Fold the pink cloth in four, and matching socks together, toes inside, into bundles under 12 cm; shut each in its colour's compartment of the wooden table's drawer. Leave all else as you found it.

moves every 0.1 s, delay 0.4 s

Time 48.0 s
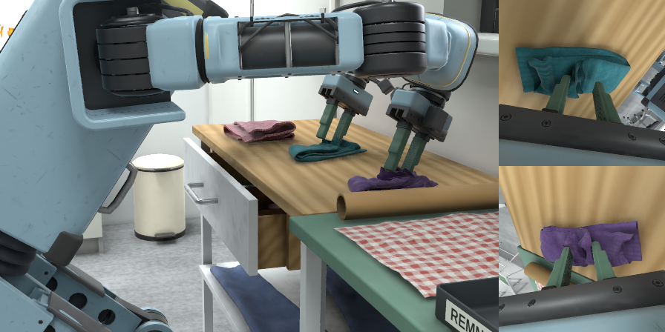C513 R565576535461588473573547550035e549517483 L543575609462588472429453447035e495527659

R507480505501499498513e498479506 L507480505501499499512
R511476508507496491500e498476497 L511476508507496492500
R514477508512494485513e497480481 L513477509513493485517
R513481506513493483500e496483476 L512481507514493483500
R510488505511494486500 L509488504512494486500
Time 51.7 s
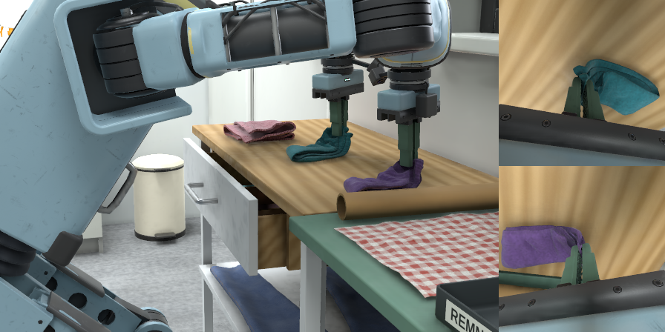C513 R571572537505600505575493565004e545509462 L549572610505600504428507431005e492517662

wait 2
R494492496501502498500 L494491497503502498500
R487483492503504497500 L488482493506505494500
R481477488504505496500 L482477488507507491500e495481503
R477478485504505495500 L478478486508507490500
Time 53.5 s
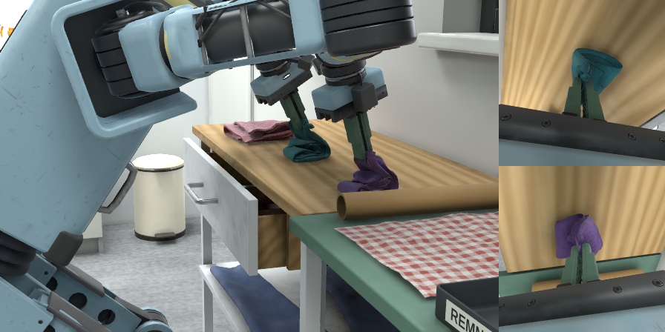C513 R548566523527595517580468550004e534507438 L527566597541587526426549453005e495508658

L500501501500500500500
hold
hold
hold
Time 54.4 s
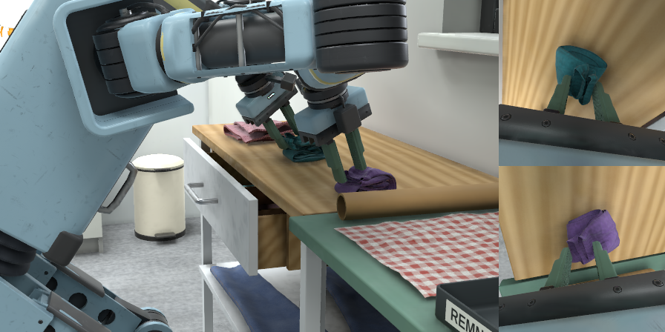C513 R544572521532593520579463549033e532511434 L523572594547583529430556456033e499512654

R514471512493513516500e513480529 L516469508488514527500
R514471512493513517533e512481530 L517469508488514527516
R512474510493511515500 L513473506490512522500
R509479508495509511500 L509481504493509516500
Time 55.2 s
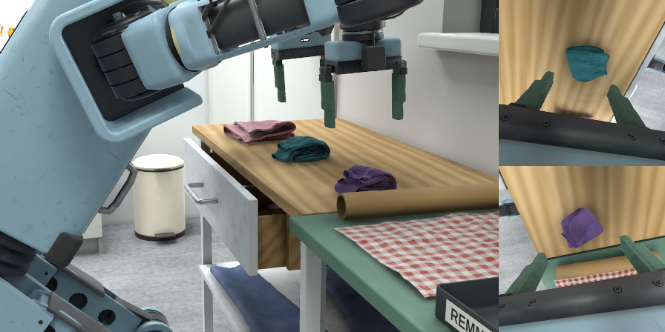C513 R550551525504600502595496530110e537498447 L530550597505600502405505471082e490503662

hold
hold
hold
hold
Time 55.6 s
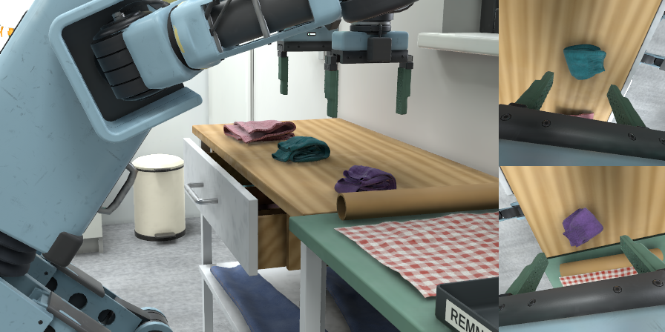C513 R550549526500600500596500527110e538497451 L530548597499600500404499474082e490504662

B499501500
B496505500
B491511500
B487516500
R498499501 B484520500
B480524500
B477528500
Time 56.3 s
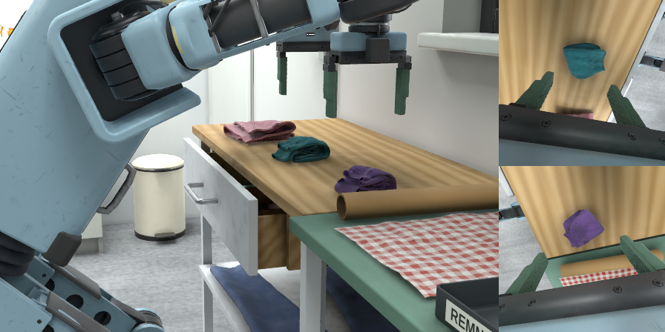C513 R549549527500600500596500527110e537497451 L529549598500600500404500473082e489504662

B475531500
B474533500
B472534500
B471535500
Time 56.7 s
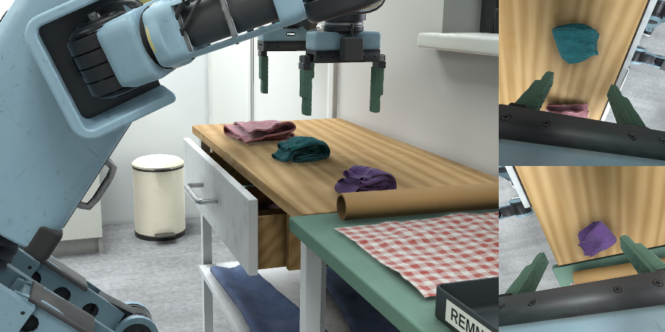C513 R539549534500600500596500527110e528497458 L519549605500600500404500473082e480504669

B471536500
B471536500
B472535500
B474533500
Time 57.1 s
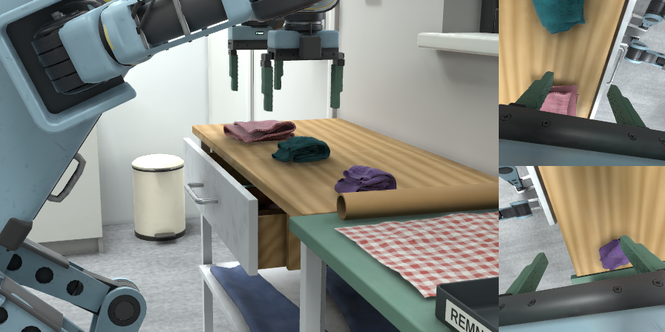C513 R523549545500600500596500527110e513497468 L503549616500600500404500473082e465504679

B476530500
B478527501
B481523501
B484519500
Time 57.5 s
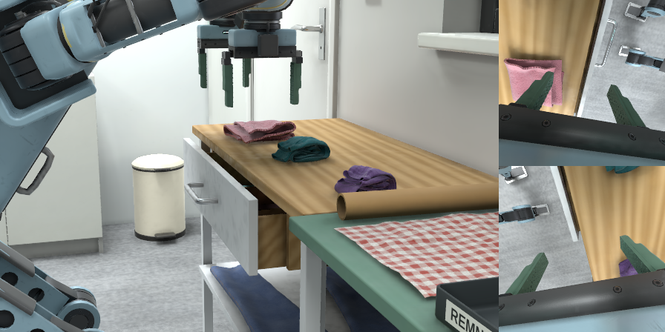C513 R506549557500600500596500527110e496497480 L487549628500600500404500473082e448504691

B488515499
B492510500
B496506500
hold
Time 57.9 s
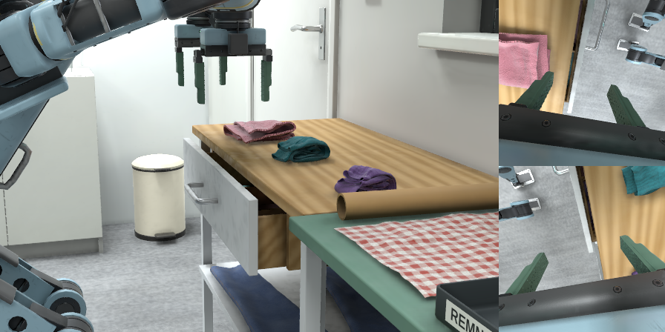C513 R494549566500600500596500527110e483497490 L474549637500600500404500473082e435504701

hold
hold
hold
hold
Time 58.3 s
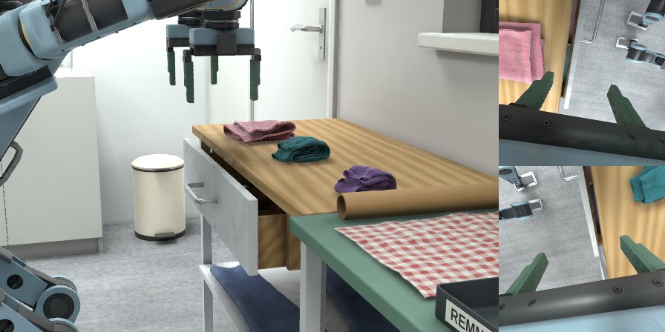C513 R490549569500600500596500527110e478497493 L470549640500600500404500473082e430504704

L494508492501500496495
L488516484502500493485
L482523476503500489500
L479528470504500486491
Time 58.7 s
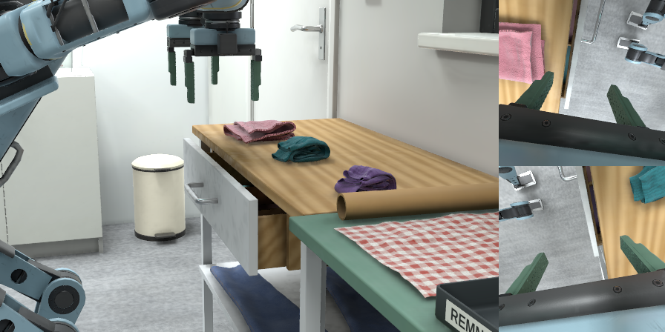C513 R491549569500600500596500527110e478497493 L471549640500600500404500473082e431504704

L478531468504500485500
L479532469504500485492
L483535471504499483500
Re500500501 L488538472505499481496e530512452
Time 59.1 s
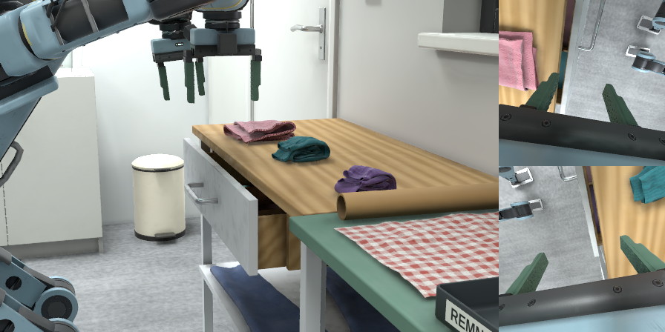C513 R491549569500600500596500527110e478497493 L465557632513599504405514473060e432505703

L497542476506500479500e530518446
L506543481506500477500e525526445
L513543486506500476500e518533446
L518542491506500476500e512533451
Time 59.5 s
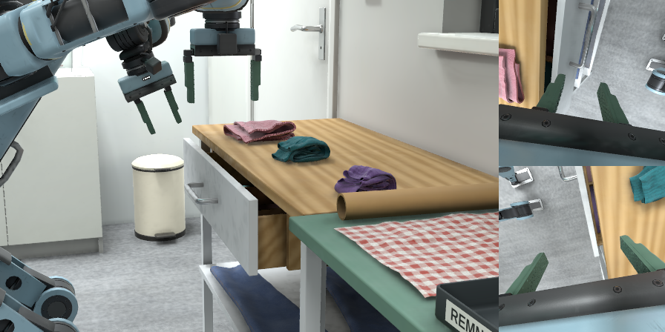C513 R490549569500600500596500527110e478497493 L457572618538592511412539475046e442508690

L517535494505500480500
L513524496504500485500
L507512498502500492500
hold
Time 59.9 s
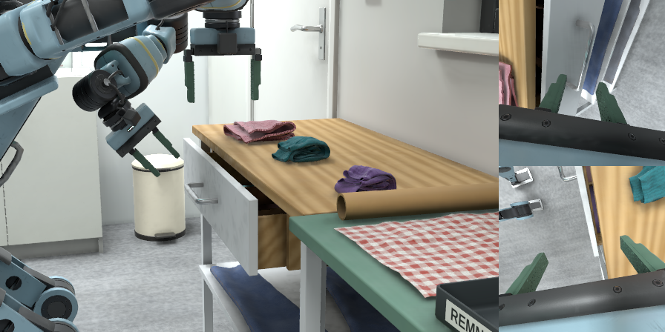C513 R491549569500600500596500527110e478496493 L460591611567572520431570481046e453519666

L501500501
hold
hold
hold
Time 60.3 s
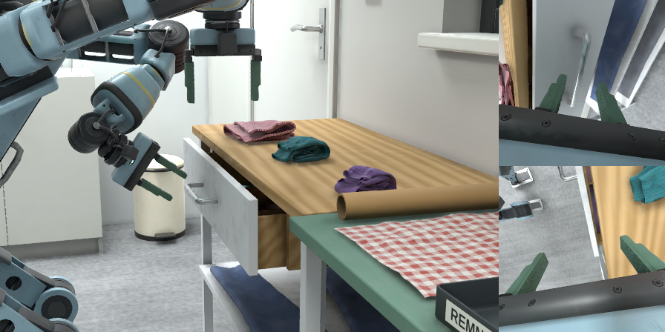C513 R491549569500600500596500527110e478497493 L464600609579557522445582484046e455529653

L507505502500500500497
L514509504500500500493
L517512505
L517512505500500500496
L516511504e500499503
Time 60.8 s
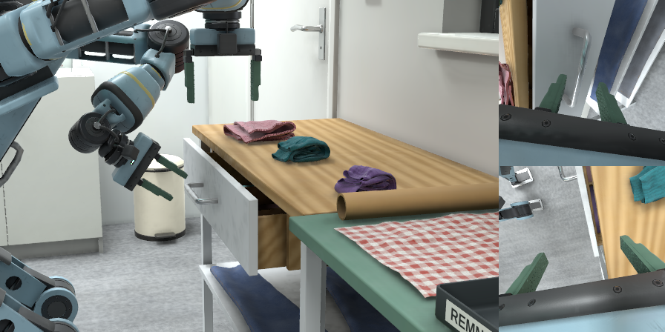C513 R491549569500600500596500527110e478497493 L465600609579557522445582484046e455529653

L514510504500500500465
L508506503
hold
L499502500
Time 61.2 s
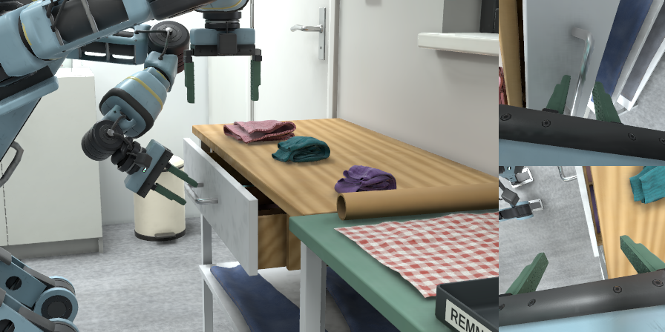C513 R491549569500600500596500527110e478497493 L472605611579557523445582484035e455529656

hold
hold
hold
L499502501
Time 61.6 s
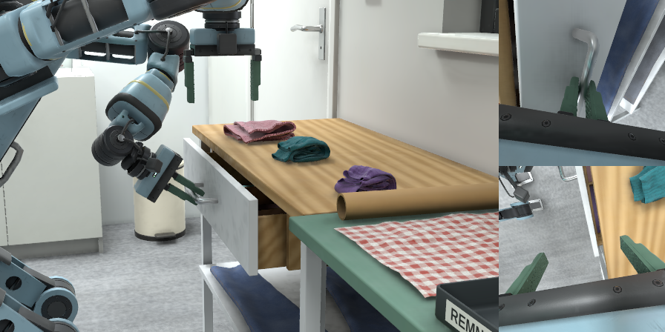C513 R490549569500600500596500527110e478497493 L476607613579557523446582484012e455529657

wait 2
L487501497
L474501493500501502500
L462501490499501505500e499511488
L455501488498500509500e499511489
L453502487498500513500e499512493
L454502488497501516500e498513498
L456503489496501518500e498512501
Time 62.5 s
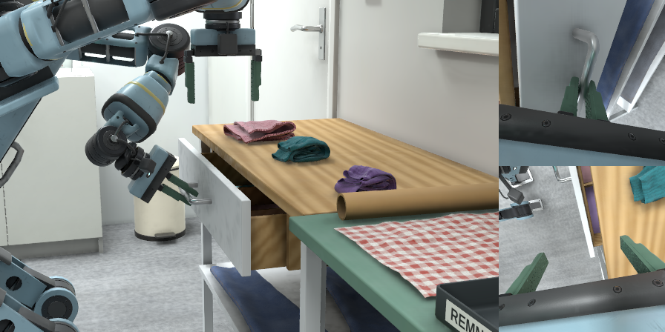C513 R491549569500600500596500527110e478497493 L471607611579557522445582483012e455531655

L457503489496501519500e498512502
L457503490497501519500e497514501
L457503490497501518500e496515499
L461502491497501516500
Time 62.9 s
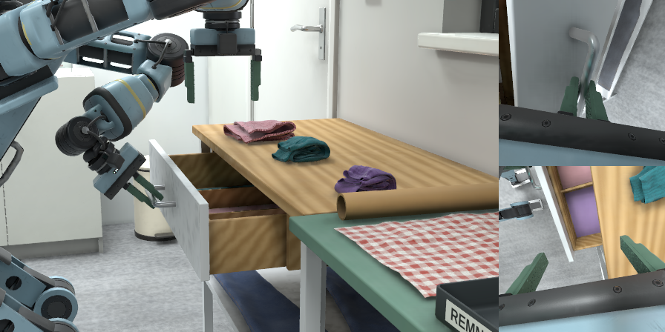C513 R491549569500600500596500527110e478496493 L451608605568571519432571479012e454537652

L469502494498502513500
L482502498500502508500
L493501501
L498501502502501502500
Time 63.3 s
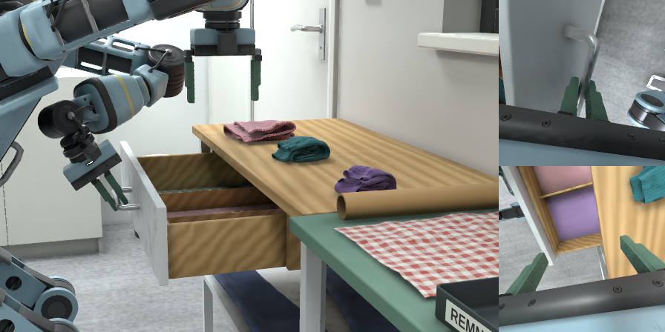C513 R491549569500600500596500527110e478496493 L433608600547587512417549474012e453543652

hold
R502500499 L499501502502501501516
R511502492500499500500 L499500502
R521504484500497500500 L499497500501501502515
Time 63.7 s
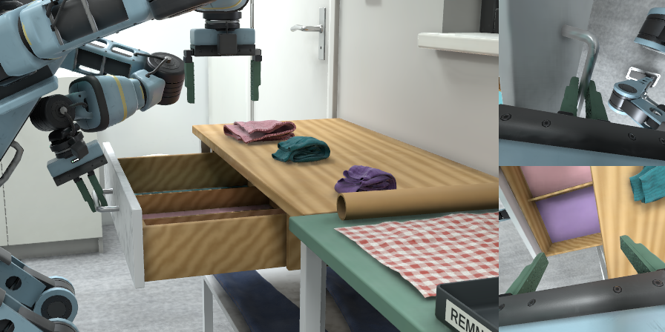C513 R491549569500600500596500527110e478496493 L425608597537592509412538473012e452547652

R532507475500495500500 L498492498498501508500
R540508470500494500500 L495487497496500514500
R543509468500494500500e495510486 L493480498495500519500
R544508468500494500500e496509489 L492472498494500521500
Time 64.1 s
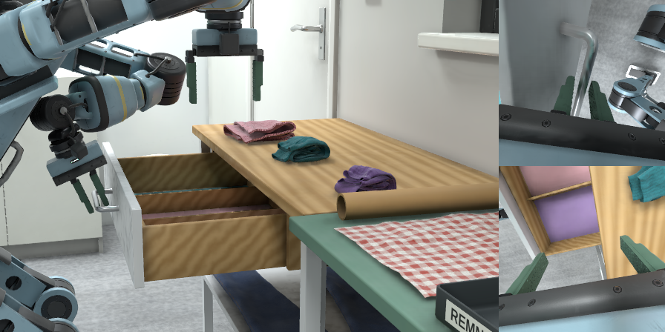C513 R493549567500600500596500527110e478497492 L424609598536593510411538474028e452547652

R544508467500494499500e498508493 L496461499495500519500
R543509467500495499500e500506497 L503453502496499516503
R543509468500495500500 L512453508497494512500
R544508468500494499500 L521459515498488508508
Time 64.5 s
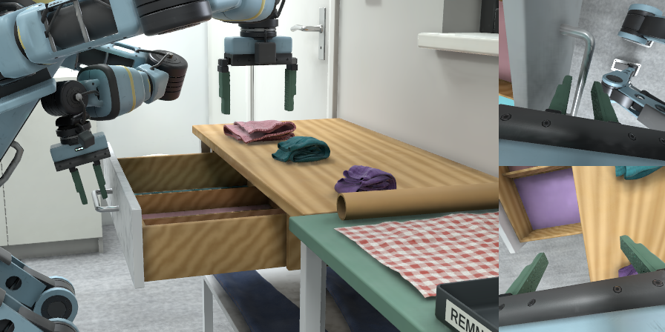C513 R509553555500600500593500536110e476502486 L422603597518598505406518473030e451545660

R544508468500494499500 L531469523500482504500
R542508470500494499500 L538479529501476500506
R535507475499495499500 L542485531502473498500e484484536
R525505482499496499500 L543487532503472498506e484484531
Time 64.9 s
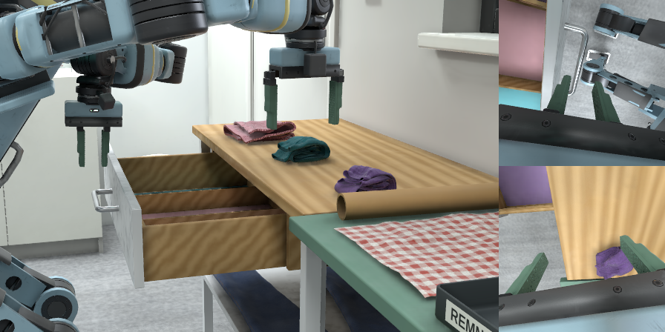C513 R528557540499600501590501543110e476506484 L423583598493600498405493469033e450537672

R513503491 L542488533503472498500e484487527
R504501498 L541488533503473498506
L541487533503473498500
L541487532502473498506
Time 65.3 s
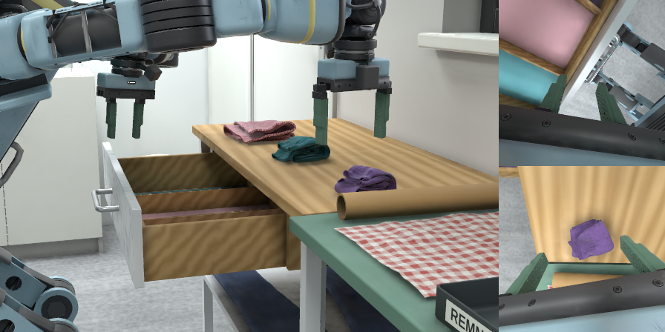C513 R546560526500600500586500551110e479509488 L439572610492600495421491439045e445530688

L542488532502472499500
L542488532502472499507
L541487532502473499500e495488506
L542488532502473499504
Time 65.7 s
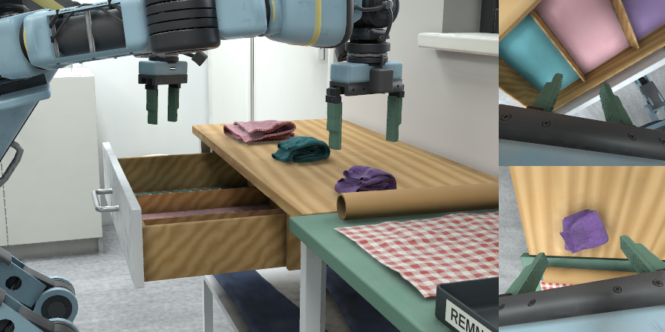C513 R549561524500600500585500553110e480510490 L457567624496600497453496412057e438525699

L543490531502475499500
R501500500 L544494528501478499500
L546501524501485499500
L546508519501492499500
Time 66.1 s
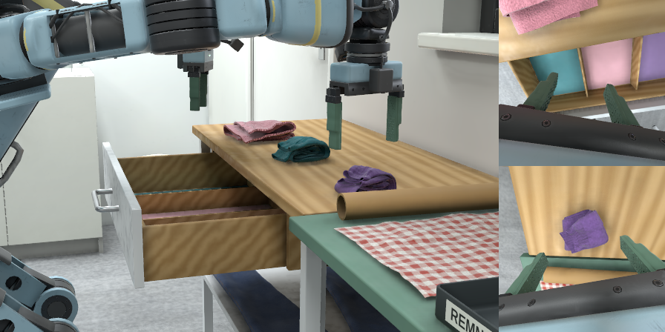C513 R549561524500600500585500553110e480510490 L476561639498600498494498400070e435521702

L538511513501496499500e514500482
L528510507e509499486
L515506503
L505503500
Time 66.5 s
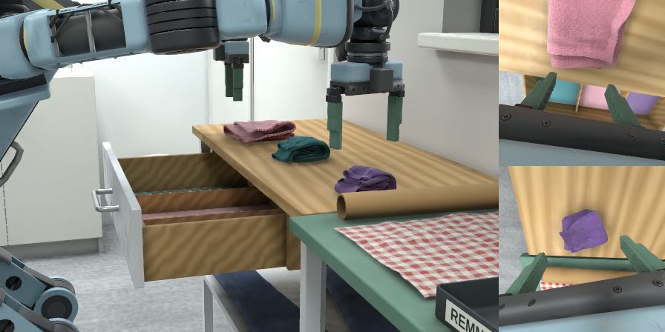C513 R549561524500600500585500552110e480510490 L495558652499600499527500404074e437519699

hold
hold
hold
hold
